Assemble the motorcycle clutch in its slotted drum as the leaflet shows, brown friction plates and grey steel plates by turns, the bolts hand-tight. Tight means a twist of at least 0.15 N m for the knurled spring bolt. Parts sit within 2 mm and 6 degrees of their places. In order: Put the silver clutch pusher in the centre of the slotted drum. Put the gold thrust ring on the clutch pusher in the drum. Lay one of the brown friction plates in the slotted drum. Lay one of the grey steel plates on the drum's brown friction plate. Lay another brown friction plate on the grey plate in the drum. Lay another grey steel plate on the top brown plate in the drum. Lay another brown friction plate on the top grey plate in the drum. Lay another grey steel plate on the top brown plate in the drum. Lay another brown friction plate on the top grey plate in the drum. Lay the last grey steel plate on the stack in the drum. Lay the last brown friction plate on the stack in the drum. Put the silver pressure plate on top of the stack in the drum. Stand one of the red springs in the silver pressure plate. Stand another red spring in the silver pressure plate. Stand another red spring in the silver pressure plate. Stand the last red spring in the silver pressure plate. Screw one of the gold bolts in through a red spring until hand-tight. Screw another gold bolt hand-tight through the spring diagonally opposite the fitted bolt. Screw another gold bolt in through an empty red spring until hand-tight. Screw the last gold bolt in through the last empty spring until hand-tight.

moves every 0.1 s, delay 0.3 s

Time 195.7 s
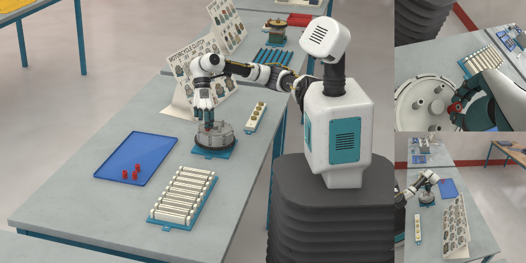C527 R509729716500600500511500401011t515532624i524558626m506557625r490543556l478542551e579696752

Rt500498500i500502500m500502500
Rt500496500i500504500m500504500
Rt500491500i501514500m500512500r500499502l500499501
Rt500488499i500515499m500515500r500500504l501497503
Rt500492499i499511499r500499504l500499504
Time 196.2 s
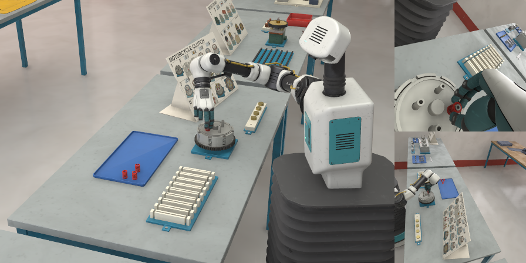C527 R509729716500600500511500401014t515530625i524559626m506558625r490543556l478542551e579696752

Rt500497500r500498506l500499503
Rl500499506
Rr499500503
R500492499r500500502
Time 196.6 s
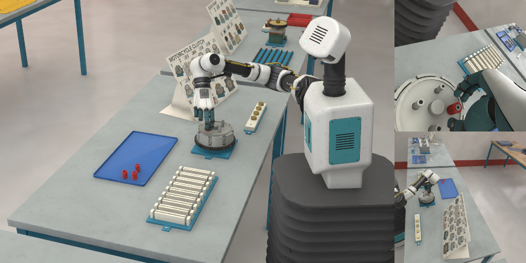C527 R509729716500600500511500401038t515519624i524573625m506572625r490542559l479540553e579696752

R500481499r500500502
R497474499499503500500
R492476499498509500500
R480480500495514500500r500500501
